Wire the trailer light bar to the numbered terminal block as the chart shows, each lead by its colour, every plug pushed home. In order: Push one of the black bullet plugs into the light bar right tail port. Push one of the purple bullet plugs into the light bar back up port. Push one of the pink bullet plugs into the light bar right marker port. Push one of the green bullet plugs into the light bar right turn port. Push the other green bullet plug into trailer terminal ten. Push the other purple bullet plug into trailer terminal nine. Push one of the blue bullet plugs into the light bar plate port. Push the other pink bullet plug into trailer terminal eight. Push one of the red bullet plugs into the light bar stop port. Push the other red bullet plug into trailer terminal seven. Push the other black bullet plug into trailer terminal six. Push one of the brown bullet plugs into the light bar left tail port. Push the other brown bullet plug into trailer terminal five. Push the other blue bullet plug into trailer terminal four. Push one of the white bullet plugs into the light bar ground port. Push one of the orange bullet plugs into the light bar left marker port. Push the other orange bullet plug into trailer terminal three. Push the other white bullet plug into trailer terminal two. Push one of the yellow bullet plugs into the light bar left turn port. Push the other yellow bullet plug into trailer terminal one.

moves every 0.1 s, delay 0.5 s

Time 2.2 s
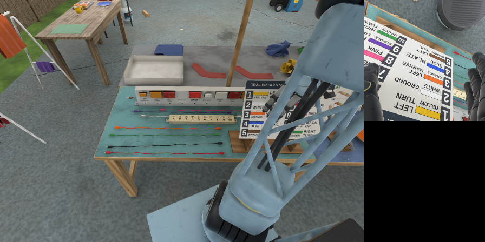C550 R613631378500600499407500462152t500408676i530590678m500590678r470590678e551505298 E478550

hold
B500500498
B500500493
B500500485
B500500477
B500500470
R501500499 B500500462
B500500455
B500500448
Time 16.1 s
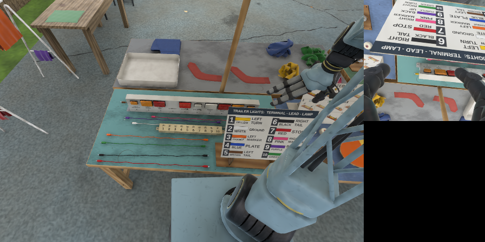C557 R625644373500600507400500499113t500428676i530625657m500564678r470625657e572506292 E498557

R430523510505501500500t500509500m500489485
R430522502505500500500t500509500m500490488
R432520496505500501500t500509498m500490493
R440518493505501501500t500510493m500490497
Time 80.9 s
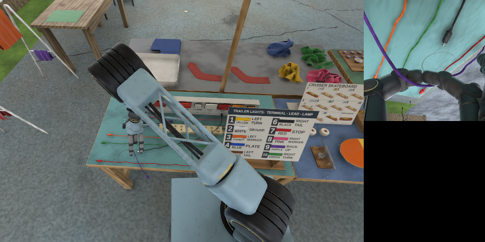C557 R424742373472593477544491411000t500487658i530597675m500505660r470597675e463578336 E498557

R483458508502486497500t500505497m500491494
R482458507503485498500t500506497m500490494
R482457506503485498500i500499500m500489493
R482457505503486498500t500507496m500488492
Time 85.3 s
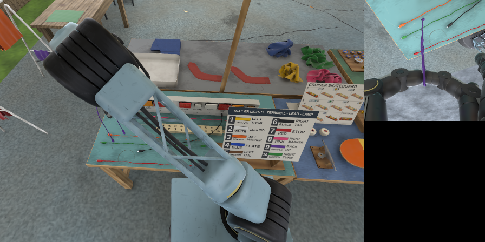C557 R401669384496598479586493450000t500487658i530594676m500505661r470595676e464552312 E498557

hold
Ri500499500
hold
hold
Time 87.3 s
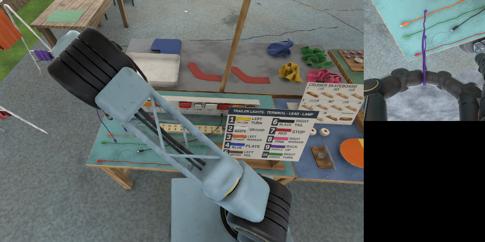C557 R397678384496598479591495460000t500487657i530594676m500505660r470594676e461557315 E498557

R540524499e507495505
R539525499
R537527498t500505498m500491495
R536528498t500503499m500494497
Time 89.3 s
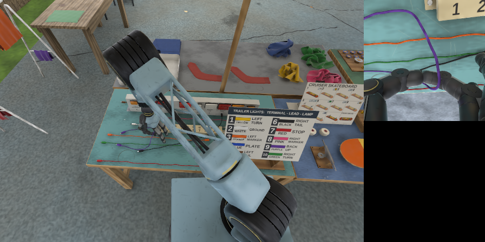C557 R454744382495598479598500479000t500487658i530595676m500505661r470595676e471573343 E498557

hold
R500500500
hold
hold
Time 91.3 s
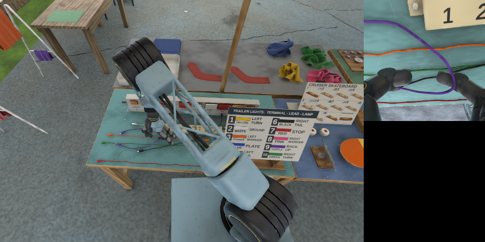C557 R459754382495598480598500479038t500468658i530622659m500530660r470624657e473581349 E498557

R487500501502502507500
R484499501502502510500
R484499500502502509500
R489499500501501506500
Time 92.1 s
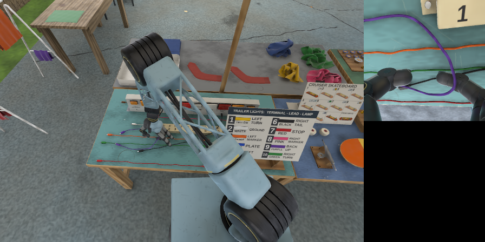C557 R454754382486597482597510477038t500468658i530622659m500530660r470624657e478580353 E498557

hold
hold
hold
R504502499498498493500t500499500e477506485
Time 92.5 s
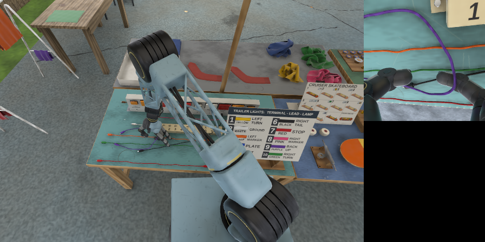C557 R452754382482597483596513476038t500468658i530622659m500530660r470624657e482579356 E498557

R507504498497496485500t500497500m500503500e459512472
R506505496496495479500e451521467
R509506496495495476500e450529465
R514505498495495476500
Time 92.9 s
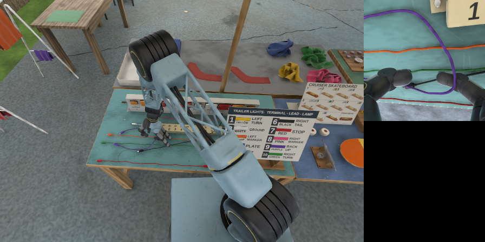C557 R451754382482597483596514475038t500468658i530622659m500530660r470624657e483579356 E498557

R518502497497496481500i500504496
R520498497498497486500
R523496497498498489500
R520497498498498491500
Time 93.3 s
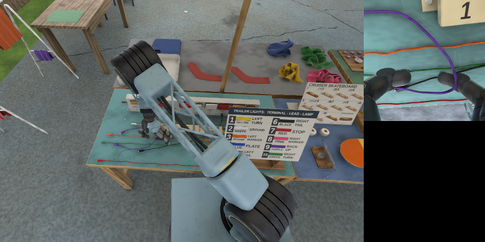C557 R455756381502597478598494480042t500466658i530622659m500532660r470624657e472583349 E498557

R510499498
hold
R502500500500500499500
R501500500
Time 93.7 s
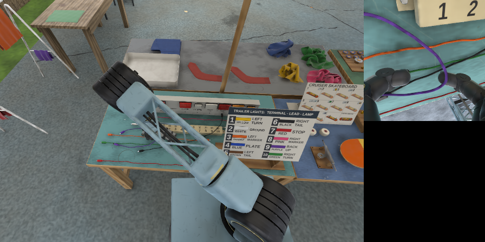C557 R462756380526593474594470486043t500466658i530622659m500533660r470624657e458593339 E498557

hold
hold
hold
hold
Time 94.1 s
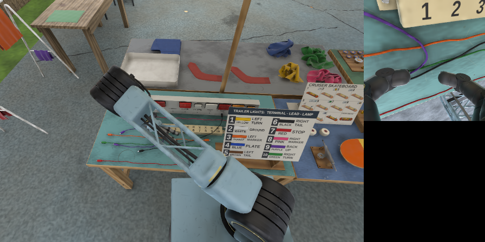C557 R466755379532591473593464487044t500465658i530622659m500533660r470624657e456595336 E498557

hold
R500486500t500505500i500503497m500497500
R496472501500501501500t500506500m500493500
R479466508500505503500t500506500m500490500
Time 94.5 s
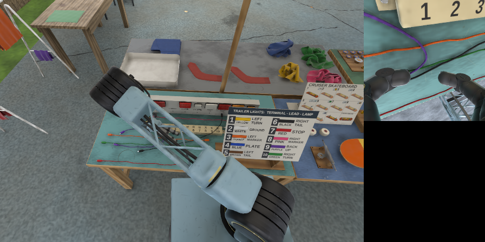C557 R466756379532591473592464487044t500465658i530622659m500533660r470624657e455595336 E498557

R460473515500510505500t500504500i500503497m500495500
R443485522500516508500t500503500m500495500
R436495523500520510500
R435500523501523512500t500503500
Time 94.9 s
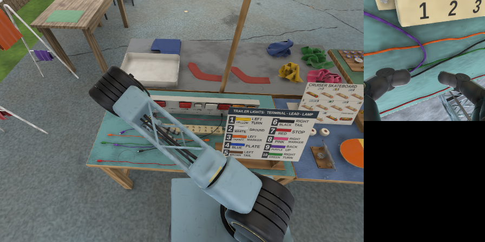C557 R466752379532591473592464487041t500467658i530622660m500531660r470624657e456594336 E498557

R434501524502524513500t500501500
R433501524503523513500t500501499i500503497m500496498r500499501
R434501523504522512500t500501500i500504496m500500499r500501500
R439501521504518510500i500504496m500499500
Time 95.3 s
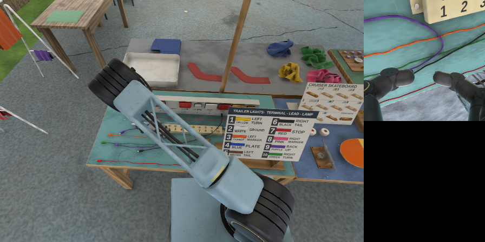C557 R449743385520593470592471472028t500472658i530621660m500524660r470624657e458588336 E498557

R448501518503513508500t500502500i500503497m500502501
R468501512502507505500
R488501505i500503497
Ri500503497
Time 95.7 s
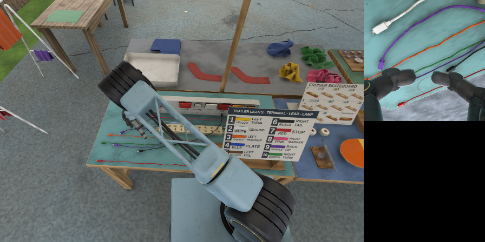C557 R421744395496595470582486444023t500474658i530620661m500521659r470624657e460595342 E498557

Ri500503497
Ri500503497
hold
R500503500500501500500i500505496
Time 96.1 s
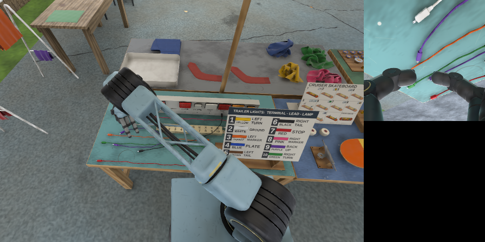C557 R404744401485595474573493432023t500475658i530619662m500522660r470623658e459602343 E498557

R500517500500502500500
R501533501501502501500
R501544501501503501500i500505496
R500541501501503501500i500504496
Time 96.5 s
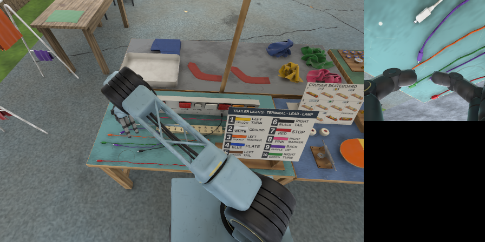C557 R404744401484595475573494431023t500476658i530616664m500522660r470623658e459602343 E498557

R497532497
R495520495i500504496
R496510495
hold
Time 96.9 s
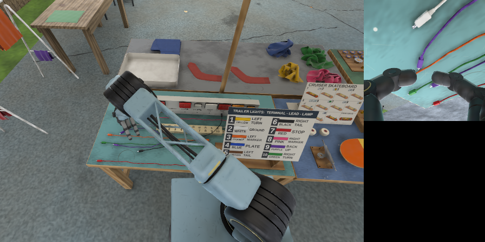C557 R404753401483596476571495430023t500476658i530621661m500522660r470623658e459606344 E498557

Ri500503498
Ri500503497
Ri500504496
R500500500i500502498
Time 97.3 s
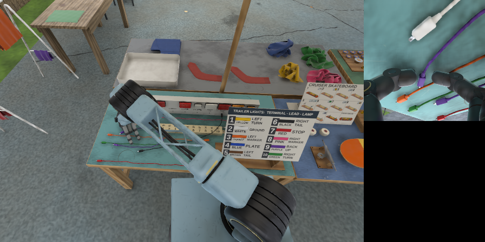C557 R403764400482596476569495428023t500476658i530621661m500522660r470623658e459617346 E498557

R499502499
R499504498
R498504497
R499505497
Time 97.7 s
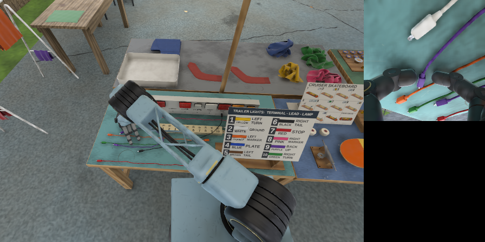C557 R402765400482596477569495428023t500476658i530623658m500522660r470623658e458618345 E498557

Rt500499501
Rt500502502m500497501
Rt500503502m500496501
Rm500496500
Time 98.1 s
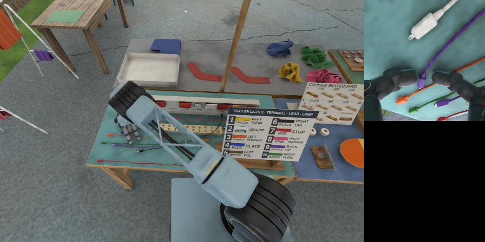C557 R402765400482596477569496428022t500476657i530625657m500522660r470623658e458618345 E498557

R500505498t500503501m500495500
Rt500503501m500495500
hold
Rt500502501m500496500
Rt500503501m500496500
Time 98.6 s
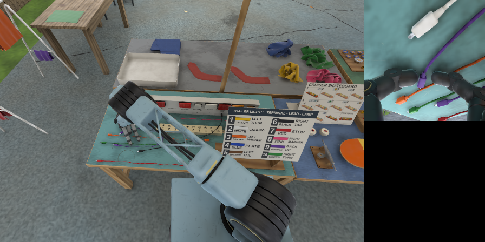C557 R401765399482596477569496428019t500478657i530625656m500520660r470623658e458618345 E498557

Rt500499500i500499501m500498499r500501499
R501506498t500502499i500494505m500494497r500499501
Rt500505497i500493506m500488493r500495504
R501505498t500507497i500493506m500487493r500491507
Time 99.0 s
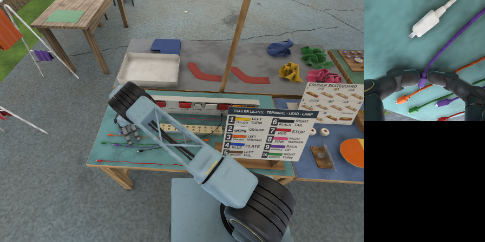C557 R401765400482596477569496428010t500481657i530625656m500515660r470623658e458618345 E498557

Rt500508497i500493506m500487493r500491507
Ri500493506r500492506
Ri500493506r500492505
Ri500493506r500492505
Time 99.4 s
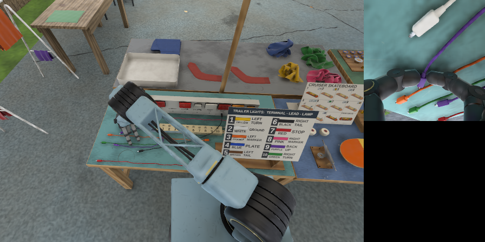C557 R401766399482596477570496428008t500482656i530625656m500513659r470623659e458619345 E498557

Rt500509497r500493505
Ri500492506r500492504
Rm500487493r500495503
R500501500500500500500t500504499i500497503m500493497r500500499
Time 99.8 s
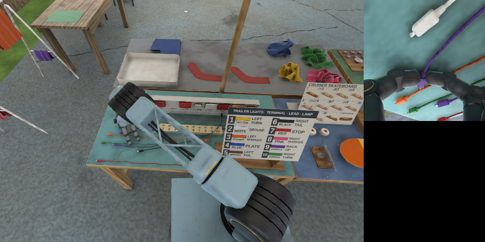C557 R401766399483596477570495428006t500482656i530624658m500512659r470613667e457619345 E498557

R501502499500500501500t500499500i500500501m500499500r500505498
R501503499i500501499m500500499
R503503500t500498500i500501499m500501500
Rm500501499
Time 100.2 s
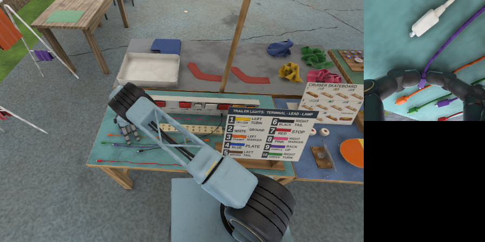C557 R401766399483596477570495428006t500482656i530623659m500512659r470604672e457619345 E498557

Rt500498500
Rt500497500i500499501m500502499
Rm500502500
Rt500497501i500498502m500501500
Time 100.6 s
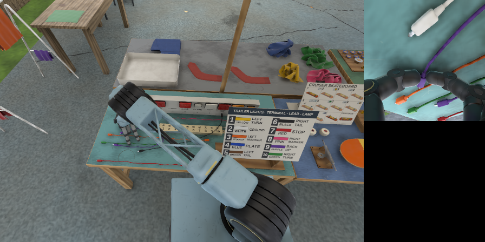C557 R401765399483596476570495428008t500481656i530623659m500513660r470607671e458619345 E498557

Rt500497501
Ri500497502
R501503500i500499501
R501504500t500502503i500500499m500499501r500518486
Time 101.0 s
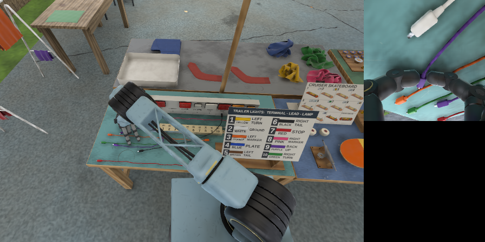C557 R402766399482596476570495428010t500481655i530624657m500514659r470607671e458619345 E498557

Rt500504503m500497502
hold
Rt500504502m500496501
Rt500499501m500499500
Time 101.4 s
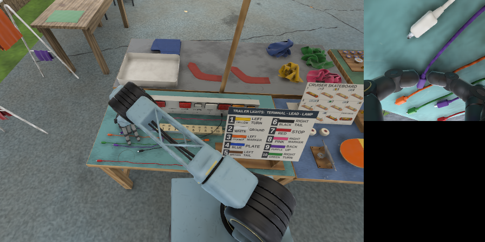C557 R402766399483596476570495428013t500479655i530624657m500515659r470607671e458619345 E498557

Rt500502499i500501499m500495497r500499500
Rt500506497i500497503m500489494r500496504
Rt500509496i500493506m500485491r500493506
Ri500490508m500486492r500492506
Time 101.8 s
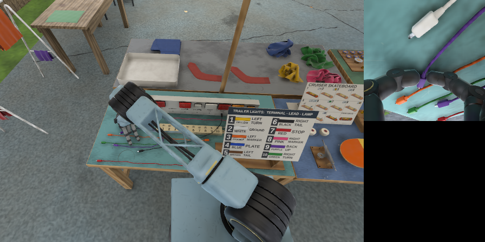C557 R401765400482596477570495428008t500481657i530623658m500513660r470623659e458619345 E498557

Rm500486492r500492506
Rr500492506
Ri500492506r500492505
Rr500492505
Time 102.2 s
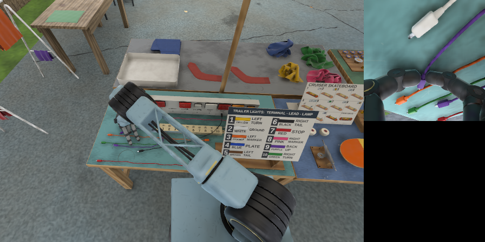C557 R402766399483596476570495428005t500482656i530623659m500511659r470622659e458619345 E498557

Rr500492505
Rr500492505
hold
hold
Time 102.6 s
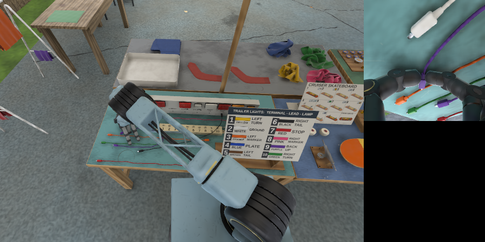C557 R402765399483596476570494428005t500483657i530621660m500511659r470613666e458619345 E498557

hold
hold
hold
hold
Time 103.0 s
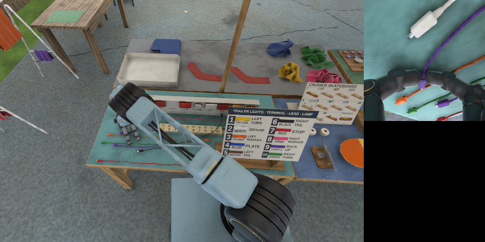C557 R402765399483596476570494428005t500483656i530621660m500511660r470604672e458619345 E498557

hold
hold
R501489500
R503476499
